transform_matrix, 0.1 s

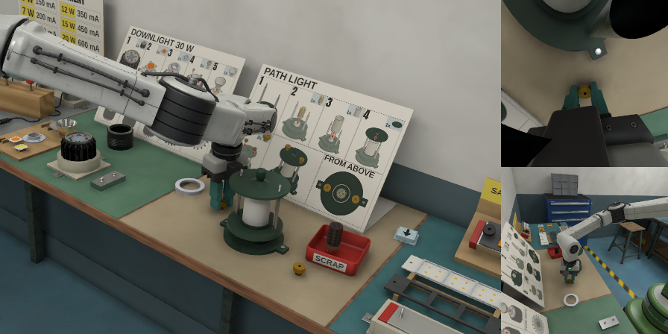R 799 -254 869, 0 0 -100, -90 44 0, 25. Camera -275 -771 1552, 83 35 -44, 43 -90 10
matrix: -0.439 -0.899 0.001 0.799 -0.899 0.439 0.004 -0.254 -0.004 0.001 -1.000 0.869; gripper: 0.025

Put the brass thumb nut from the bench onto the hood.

matrix: -0.439 -0.898 0.001 0.799 -0.898 0.439 0.004 -0.254 -0.004 0.001 -1.000 0.872; gripper: 0.000
